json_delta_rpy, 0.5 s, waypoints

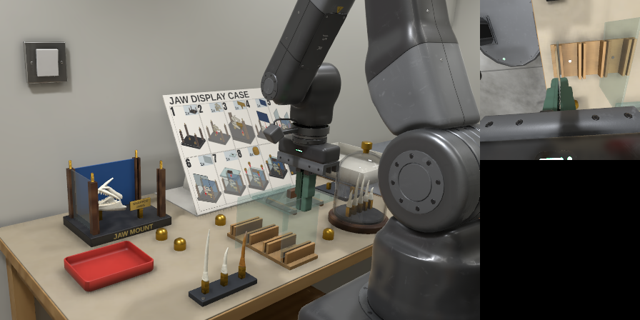R 363 -108 118, 0 0 -100, 100 -1 0, 2. Base. Camera -178 545 436, 72 -64 -27, -66 -75 4

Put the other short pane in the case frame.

{"arm": {"position": {"x": 22.1, "y": 8.3, "z": 82.4}, "rotation": {"roll": -1.7, "pitch": -8.9, "yaw": -6.1}, "grip": 0.00}}
